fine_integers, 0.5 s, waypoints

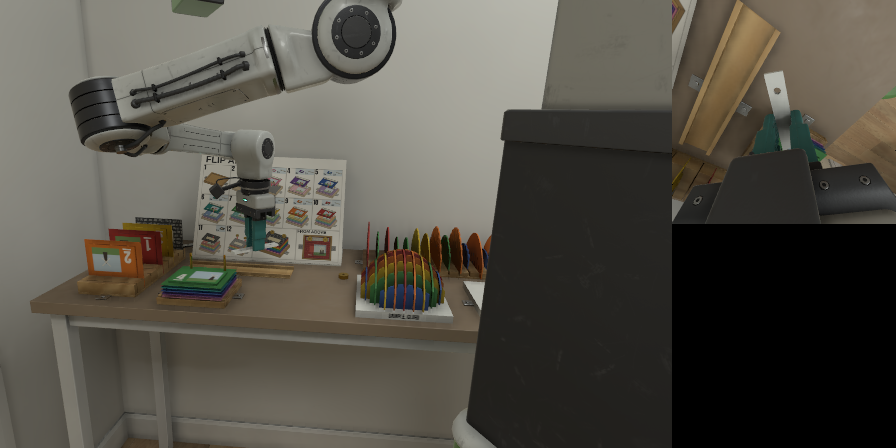R 674 29 77, 0 0 -100, -98 -20 0, 17. Base. Camera -217 330 372, 84 -49 -25, -49 -87 4
67380,2911,7688,-24301,19889,-10,1715,0,0,0

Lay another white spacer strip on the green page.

70946,12624,8361,-16047,26987,5,1016,-3,3,2
